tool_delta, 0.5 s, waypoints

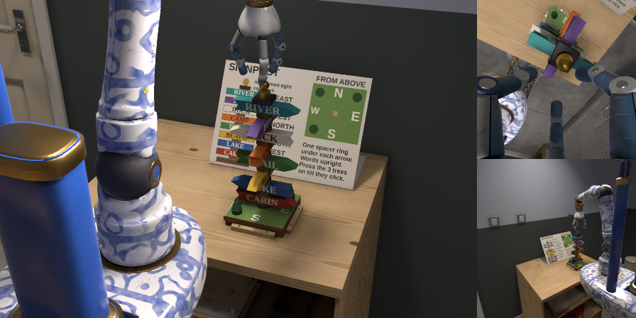R 37 508 1237, 0 100 0, 92 0 -39, 56, tips 0 -36 147, 31 18 146, -31 18 146. Base. Camera 1666, -1 51 86, 100 2 0

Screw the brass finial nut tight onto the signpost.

R406483479500499500504t500498500i502501500m498501500 B500500500
